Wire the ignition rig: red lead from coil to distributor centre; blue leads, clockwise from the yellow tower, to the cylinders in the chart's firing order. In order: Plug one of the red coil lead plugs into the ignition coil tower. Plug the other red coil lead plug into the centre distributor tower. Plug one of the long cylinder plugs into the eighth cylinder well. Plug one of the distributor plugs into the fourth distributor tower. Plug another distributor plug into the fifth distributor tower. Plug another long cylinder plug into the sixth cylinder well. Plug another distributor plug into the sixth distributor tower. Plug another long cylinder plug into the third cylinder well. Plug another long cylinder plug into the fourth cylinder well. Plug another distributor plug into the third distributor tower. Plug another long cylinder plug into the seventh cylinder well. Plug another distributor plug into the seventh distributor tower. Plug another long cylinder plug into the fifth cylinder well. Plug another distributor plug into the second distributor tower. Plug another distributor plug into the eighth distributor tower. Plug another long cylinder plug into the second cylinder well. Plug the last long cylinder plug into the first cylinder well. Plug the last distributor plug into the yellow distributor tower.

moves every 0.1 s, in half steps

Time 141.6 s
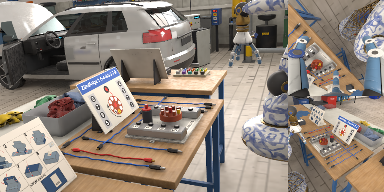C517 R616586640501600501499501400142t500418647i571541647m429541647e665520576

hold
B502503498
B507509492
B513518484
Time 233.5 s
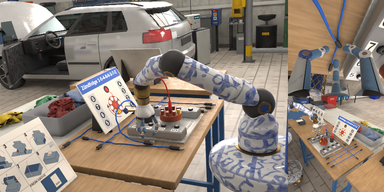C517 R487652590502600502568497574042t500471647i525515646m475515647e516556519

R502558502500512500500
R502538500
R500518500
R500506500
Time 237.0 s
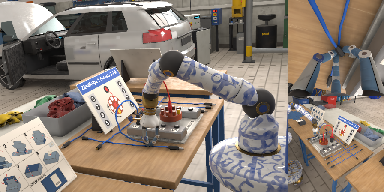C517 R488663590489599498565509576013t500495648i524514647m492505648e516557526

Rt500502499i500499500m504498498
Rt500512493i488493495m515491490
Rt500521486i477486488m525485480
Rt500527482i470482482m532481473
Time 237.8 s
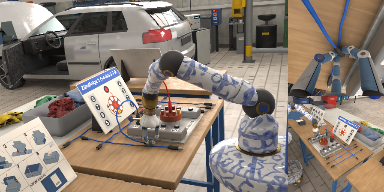C517 R488663590489599498565509576008t500497647i522513646m495505647e516557526

R500480500
R502460500500500502500
R504440502498504506500
R506418504495508514500
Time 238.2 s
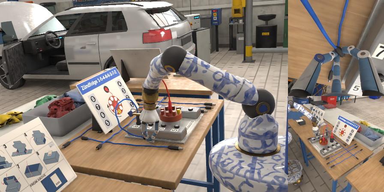C517 R488655590487599497565511575008t500498647i522513646m495506647e519552525

R510400507493512522500e548436501
R514386509490518530500e562428503
R517382515488524537500e576422508
R532386530490526543500e585426519
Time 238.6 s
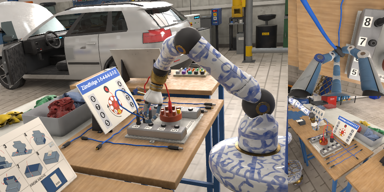C517 R490635591469595495570526567008t500498647i522512646m495506647e533536525

R548396545491526548500e589438527
R565420562493528550500e580456538
R578446578495530550500e561476553
R585472587499528550500e538496568
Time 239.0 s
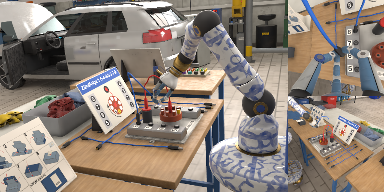C517 R503613604433574502566558548008t500498647i522512646m495506647e550526533

R589492591503528548500e519516583
R589506591505528546500e511532595
R587516589506524542500e508548605
R578538582508522536500e506564610
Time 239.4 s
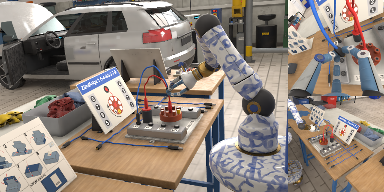C517 R521612624414547519551577538008t500498647i522512646m495506647e553532553

R564560570508518531500e506574608
R542572544505512518500e503572588
R521572521502506508500e497562560
R506556504
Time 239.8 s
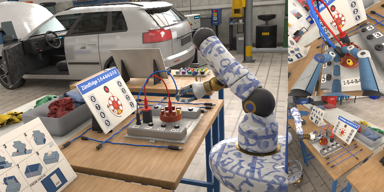C517 R531626635410533529542583537008t500498647i522512646m495506647e554546572

R502536500
R500518500
hold
hold
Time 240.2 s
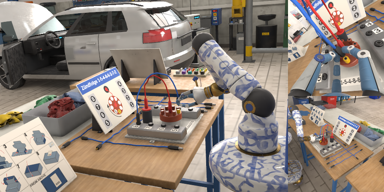C517 R531631635410532529542583537008t500498647i522512646m495506647e553550574

hold
hold
hold
hold
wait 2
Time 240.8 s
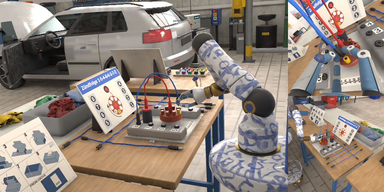C517 R531631635410533529542583537008t500498647i523512646m495506647e553550574

hold
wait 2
R500500500498500502500
R500504500494500506500
R500508500490500505500
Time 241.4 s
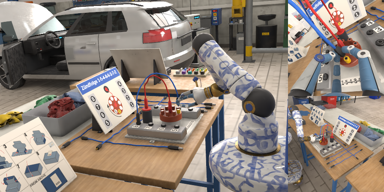C517 R531631635409532528540584535008t500498647i523511646m495506647e554550575

R498510500490500505500
R498510500492500506500
R500510500
R500510500
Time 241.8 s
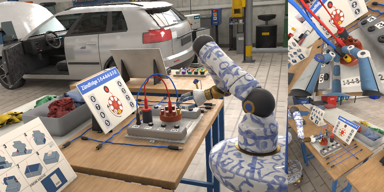C517 R531633635408530526537588530008t500498647i523511646m495506647e555553577

R500510500
R500508500
R500506500
R502506500
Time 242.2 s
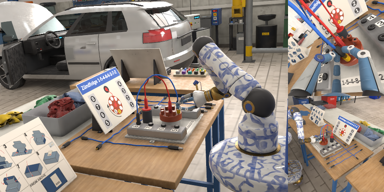C517 R531635635408530526537588530008t500498647i523511646m496506647e554554578

R502508500
R500508502
hold
hold
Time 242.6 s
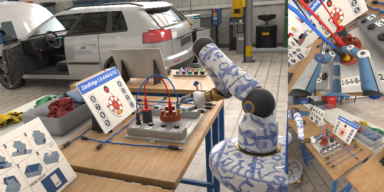C517 R531636635408530526537588531008t500497647i523511646m496506647e555555579

hold
R500504502496502498500
R500502502492502500500
R502504502492500500500
R502508502
